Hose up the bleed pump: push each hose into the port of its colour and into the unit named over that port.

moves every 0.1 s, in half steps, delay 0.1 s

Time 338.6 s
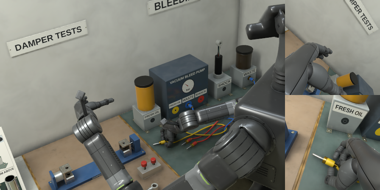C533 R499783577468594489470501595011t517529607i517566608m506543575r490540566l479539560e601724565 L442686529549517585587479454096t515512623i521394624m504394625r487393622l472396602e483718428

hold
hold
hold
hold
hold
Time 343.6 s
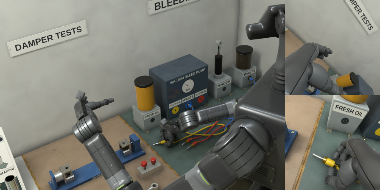C533 R499783577468594489470501595011t517529607i517566608m506543575r490540566l479539560e601724565 L442686529549517585587479454096t515512623i521394624m504394625r487393622l472396602e483718428

hold
hold
hold
hold
hold
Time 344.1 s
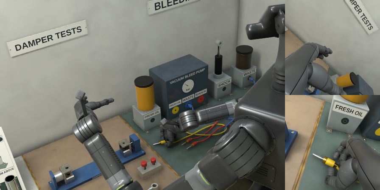C533 R499783577468594489470501596011t517529607i517566608m506543575r490540566l479539560e601724565 L442686529549517585587479454096t515512623i521394624m504394625r487393622l472396602e483718428

hold
hold
hold
hold
hold
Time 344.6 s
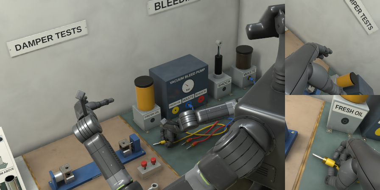C533 R499783577468594489470501595011t517529607i517566608m506543575r490540566l479539560e601724565 L442686529549517585587479454096t515512623i521394624m504394625r487393622l472396602e483718428

hold
hold
hold
hold
hold
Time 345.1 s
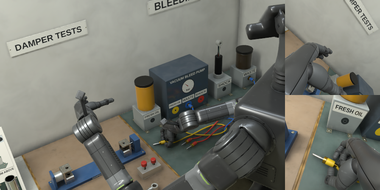C533 R499783577468594489470501595011t517529607i517566608m506543575r490540566l479539560e601724565 L442686529549517585587479454096t515512623i521394624m504394625r487393622l472396602e483718428

hold
hold
hold
hold
hold
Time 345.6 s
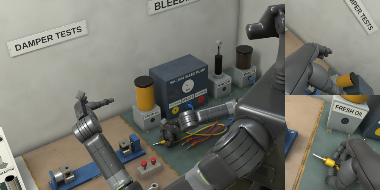C533 R499783577468594489470501595011t517529607i517566608m506543575r490540566l479539560e601724565 L442686529549517585587479454096t515512623i521394624m504394625r487393622l472396602e483718428

hold
hold
hold
hold
hold
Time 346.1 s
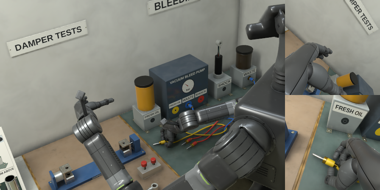C533 R499783577468594489470501595011t517529607i517566608m506543575r490540566l479539560e601724565 L442686529549517585587479454096t515512623i521394624m504394625r487393622l472396602e483718428

hold
hold
hold
hold
hold
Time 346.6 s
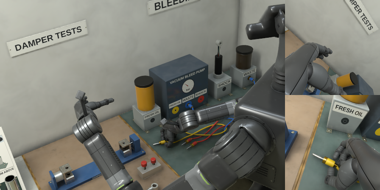C533 R499783577468594489470501595011t517529607i517566608m506543575r490540566l479539560e601724565 L442686529549517585587479454096t515512623i521394624m504394625r487393622l472396602e483718428

hold
hold
hold
hold
hold
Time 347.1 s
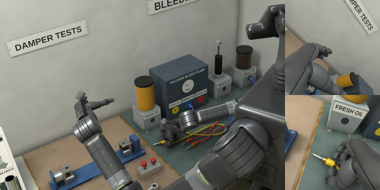C533 R499783577468594489470501595011t517529607i517566608m506543575r490540566l479539560e601724565 L442686529549517585587479454096t515512623i521394624m504394625r487393622l472396602e483718428

hold
hold
hold
hold
hold
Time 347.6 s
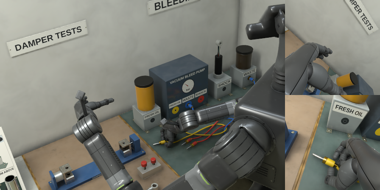C533 R499783577468594489470501595011t517529607i517566608m506543575r490540566l479539560e601724565 L442686529549517585587479454096t515512623i521394624m504394625r487393622l472396602e483718428

R500498500500494502500
R500498500500486502500
R500498500500478502500e510484519
R498498498502474502500
R496498498502478502500
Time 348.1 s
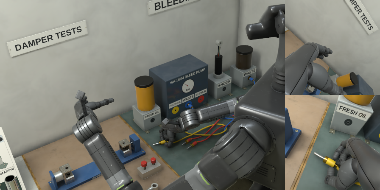C533 R499783577468594485459501591011t517529607i517566608m506543575r490540566l479539560e602721568 L442686529549517585587479454096t515512623i521394624m504394625r487393622l472396602e483718428

R494498497500486502500
R496498498500492502500t500499500
hold
hold
hold
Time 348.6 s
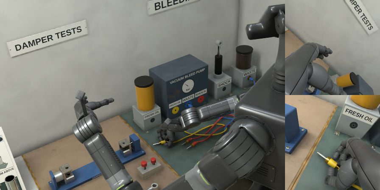C533 R498783577469593483452500588011t517528607i517566608m506543575r490540566l479539560e602720569 L442686529549517585587479454096t515512623i521394624m504394625r487393622l472396602e483718428

R502498500
hold
hold
hold
hold
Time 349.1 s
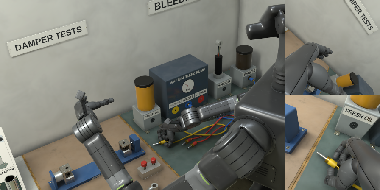C533 R498783577469593483452500588011t517528607i517566608m506543575r490540566l479539560e603720569 L442686529549517585587479454096t515512623i521394624m504394625r487393622l472396602e483718428

hold
hold
hold
Rt500500499
hold
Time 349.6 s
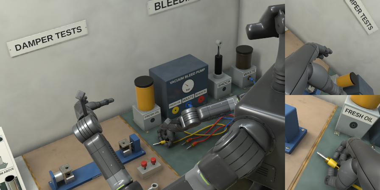C533 R498783577469593483452500588011t517528606i517566608m506543575r490540566l479539560e602720569 L442686529549517585587479454096t515512623i521394624m504394625r487393622l472396602e483718428

hold
Rt500500501
Rt500500501
hold
hold
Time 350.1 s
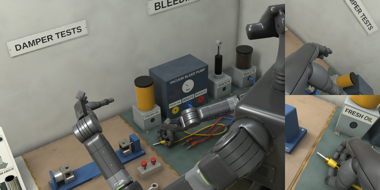C533 R498783577469593483452500588011t517528607i517566608m506543575r490540566l479539560e603720569 L442686529549517585587479454096t515512623i521394624m504394625r487393622l472396602e483718428

hold
hold
hold
hold
hold
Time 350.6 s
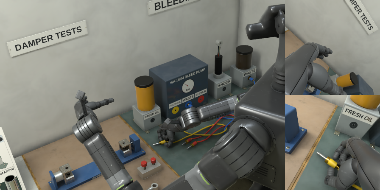C533 R498783577469593483452500588011t517528607i517566608m506543575r490540566l479539560e603720569 L442686529549517585587479454096t515512623i521394624m504394625r487393622l472396602e483718428

hold
hold
hold
hold
hold
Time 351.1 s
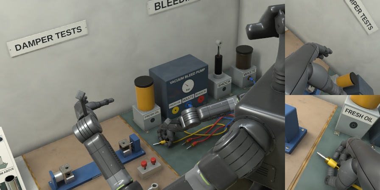C533 R498783577469593483452500588011t517528607i517566608m506543575r490540566l479539560e603720569 L442686529549517585587479454096t515512623i521394624m504394625r487393622l472396602e483718428

hold
hold
hold
hold
hold
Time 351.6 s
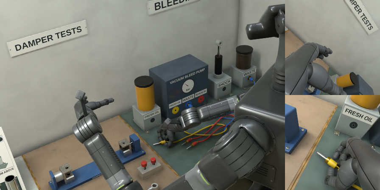C533 R498783577469593483452500588011t517528607i517566608m506543575r490540566l479539560e602720569 L442686529549517585587479454096t515512623i521394624m504394625r487393622l472396602e483718428

Rt500501499
hold
hold
Rt500500501
Rt500499501
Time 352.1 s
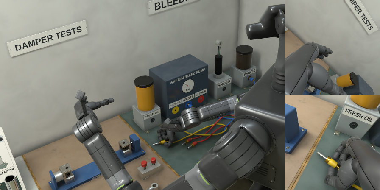C533 R498783577469593483452500588010t517529606i517566608m506543575r490540566l479539560e603720569 L442686529549517585587479454096t515512623i521394624m504394625r487393622l472396602e483718428

hold
hold
hold
hold
hold
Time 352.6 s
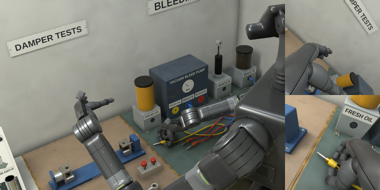C533 R498783577469593483452500588011t517528607i517566608m506543575r490540566l479539560e603720569 L442686529549517585587479454096t515512623i521394624m504394625r487393622l472396602e483718428

hold
hold
hold
hold
hold
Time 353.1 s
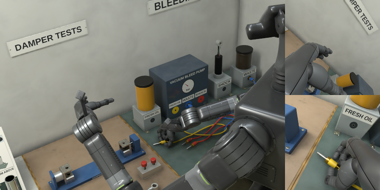C533 R498783577469593483452500588011t517528607i517566608m506543575r490540566l479539560e602720569 L442686529549517585587479454096t515512623i521394624m504394625r487393622l472396602e483718428

hold
hold
hold
Rt500503500i500497500
Rt500505500i501495500
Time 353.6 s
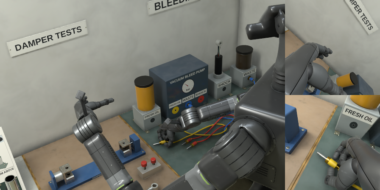C533 R498783577469593483452500588010t517529607i517565608m506543575r490540566l479539560e602720569 L442686529549517585587479454096t515512623i521394624m504394625r487393622l472396602e483718428

Ri501495500
Ri501495500
Rt500498499i500499499
Rt500501498i500497498m500501498r500500498l500500499
Rt500503498i500496497m500500497r500500497l501500497
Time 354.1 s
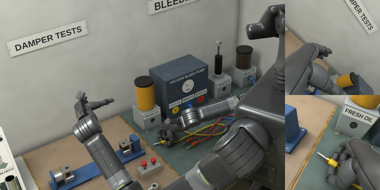C533 R498783577469593483452500588006t517531606i518561608m506543574r490540566l479539560e603720569 L442686529549517585587479454096t515512623i521394624m504394625r487393622l472396602e483718428

Rt500503499i500497499m500500497
Rm500500497r500500497l501500497
Rm500500497r500500497
Rm500500497l500501498
Rr500501498
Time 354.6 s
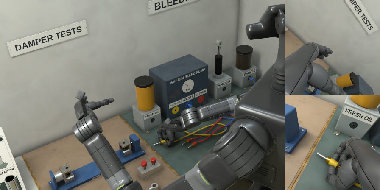C533 R498783577468593483452500588004t517533606i518561608m506543569r490540561l479540555e603720569 L442686529549517585587479454096t515512623i521394624m504394625r487393622l472396602e483718428

hold
hold
hold
hold
hold
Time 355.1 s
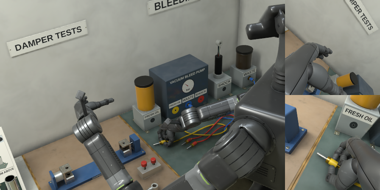C533 R498783577468593483452500588004t517533606i518561608m506543568r490541560l479540555e603720569 L442686529549517585587479454096t515512623i521394624m504394625r487393622l472396602e483718428

hold
hold
hold
hold
hold
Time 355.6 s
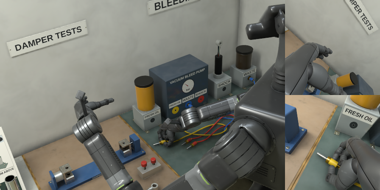C533 R498783577468593483452500588004t517533606i518561608m506543568r490541560l479540555e603720569 L442686529549517585587479454096t515512623i521394624m504394625r487393622l472396602e483718428

hold
hold
hold
hold
hold
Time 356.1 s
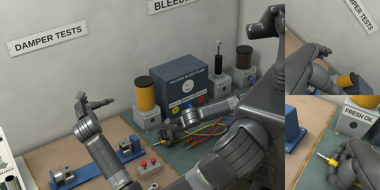C533 R498783577468593483452500588004t517533606i518561608m506543568r490541560l479540555e603720569 L442686529549517585587479454096t515512623i521394624m504394625r487393622l472396602e483718428

hold
Rt501500500
hold
hold
Rt500502499i501497499
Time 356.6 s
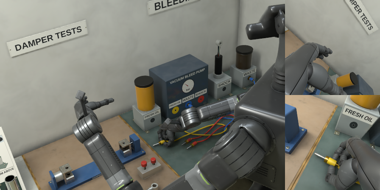C533 R498783577469593483452500588004t518532606i518560608m506543568r490541560l479540555e603720569 L442686529549517585587479454096t515512623i521394624m504394625r487393622l472396602e483718428

hold
hold
Ri500497499
hold
hold
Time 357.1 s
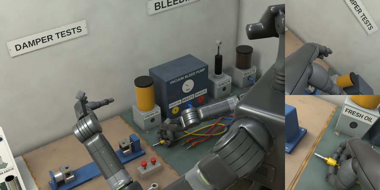C533 R498783577468593483452500588004t518533606i518560608m506543568r490541560l479540555e603720569 L442686529549517585587479454096t515512623i521394624m504394625r487393622l472396602e483718428

hold
hold
hold
hold
hold
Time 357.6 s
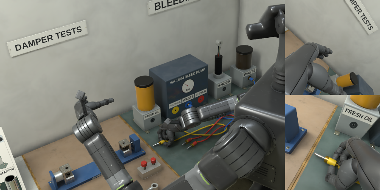C533 R498783577468593483452500588004t518533606i518560608m506543568r490541560l479540555e603720569 L442686529549517585587479454096t515512623i521394624m504394625r487393622l472396602e483718428

hold
hold
hold
hold
hold
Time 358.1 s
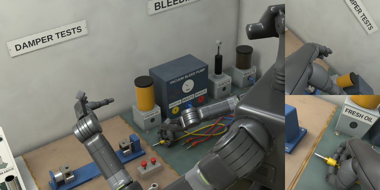C533 R498783577468593483452500588004t518533606i518560608m506543568r490541560l479540555e603720569 L442686529549517585587479454096t515512623i521394624m504394625r487393622l472396602e483718428

hold
hold
hold
hold
hold
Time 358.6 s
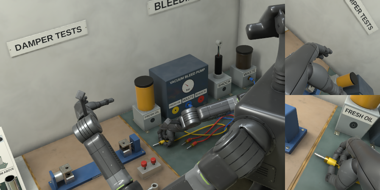C533 R498783577468593483452500588004t518533606i518560608m506543568r490541560l479540555e603720569 L442686529549517585587479454096t515512623i521394624m504394625r487393622l472396602e483718428

hold
hold
hold
hold
hold
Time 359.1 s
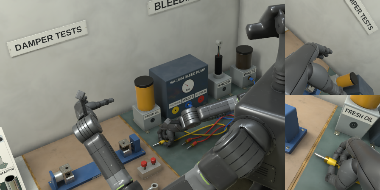C533 R498783577468593483452500588004t518533606i518560608m506543568r490541560l479540555e603720569 L442686529549517585587479454096t515512623i521394624m504394625r487393622l472396602e483718428

hold
hold
hold
hold
Rt499503499i501495498
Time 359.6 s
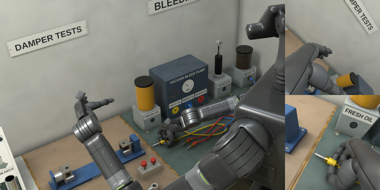C533 R498783577468593483452500588004t518533606i518560608m506543568r490541560l479540555e603720569 L442686529549517585587479454096t515512623i521394624m504394625r487393622l472396602e483718428

Rt500506497i502492496m500501498r500501499l500500499
Rm500500497r500501498l500501498
Rt500507497r500501497
Rm500501497l500501498
Rt501506498r499501498
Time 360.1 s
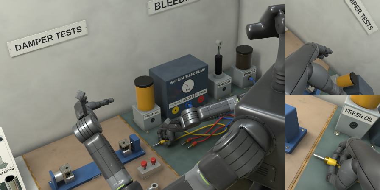C533 R498783577468593483452500588003t517533606i519559608m506544565r490542557l478541552e603720569 L442686529549517585587479454096t515512623i521394624m504394625r487393622l472396602e483718428

hold
hold
hold
hold
hold
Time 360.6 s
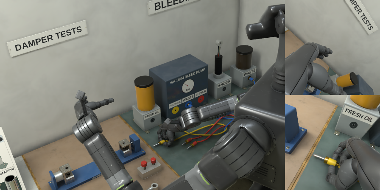C533 R498783577468593483452500588003t517533606i519559608m506545563r490543557l478542552e603720569 L442686529549517585587479454096t515512623i521394624m504394625r487393622l472396602e483718428

hold
hold
hold
hold
hold
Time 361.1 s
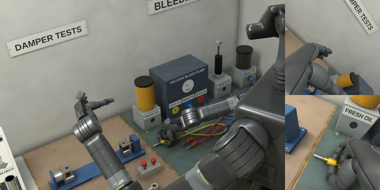C533 R498783577468593483452500588003t517533606i519559608m506545563r490543557l478542552e603720569 L442686529549517585587479454096t515512623i521394624m504394625r487393622l472396602e483718428

hold
hold
hold
hold
hold
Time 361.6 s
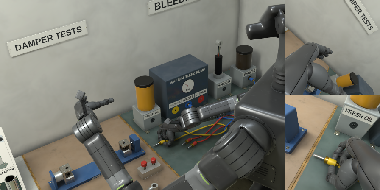C533 R498783577468593483452500588003t517533606i519559608m506545563r490543557l478542552e603720569 L442686529549517585587479454096t515512623i521394624m504394625r487393622l472396602e483718428

hold
hold
hold
hold
hold
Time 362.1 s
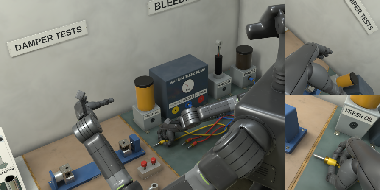C533 R498783577468593483452500588003t517533606i519559608m506545563r490543557l478542552e603720569 L442686529549517585587479454096t515512623i521394624m504394625r487393622l472396602e483718428

hold
hold
Rt502507497i500493497r500501499l500500499
hold
hold
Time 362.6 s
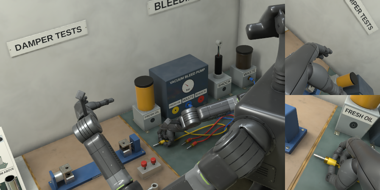C533 R498783577468593483452500588003t518533606i518559608m506545563r490543556l478542551e603720569 L442686529549517585587479454096t515512623i521394624m504394625r487393622l472396602e483718428

hold
hold
hold
hold
hold
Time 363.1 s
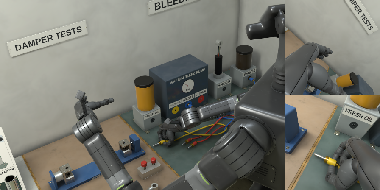C533 R498783577468593483452500588003t518533606i518559608m506545563r490543556l478542551e603720569 L442686529549517585587479454096t515512623i521394624m504394625r487393622l472396602e483718428

hold
hold
hold
hold
hold
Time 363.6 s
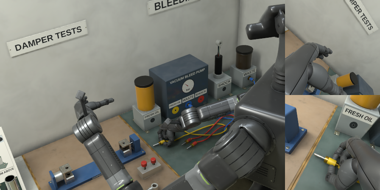C533 R498783577468593483452500588003t518533606i518559608m506545563r490543556l478542551e603720569 L442686529549517585587479454096t515512623i521394624m504394625r487393622l472396602e483718428

hold
hold
hold
hold
hold
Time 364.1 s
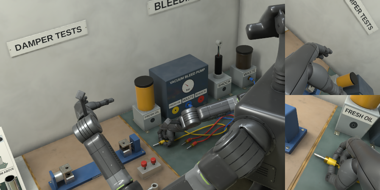C533 R498783577468593483452500588003t518533606i518559608m506545563r490543556l478542551e603720569 L442686529549517585587479454096t515512623i521394624m504394625r487393622l472396602e483718428

hold
hold
hold
hold
hold
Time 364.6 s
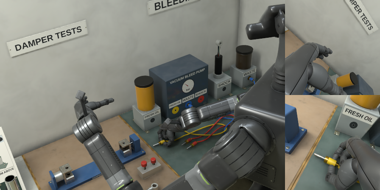C533 R498783577468593483452500588003t518533606i518559608m506545563r490543556l478542551e603720569 L442686529549517585587479454096t515512623i521394624m504394625r487393622l472396602e483718428

hold
hold
hold
hold
hold
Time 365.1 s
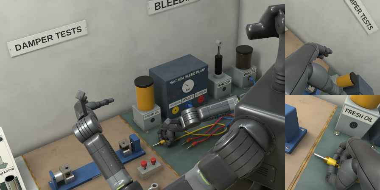C533 R498783577468593483452500588003t518533606i518559608m506545563r490543556l478542551e603720569 L442686529549517585587479454096t515512623i521394624m504394625r487393622l472396602e483718428

hold
hold
R502494498t501508497i502492496
R502488498500502500500t501510496i502490495
R502480498498512500500t501510495
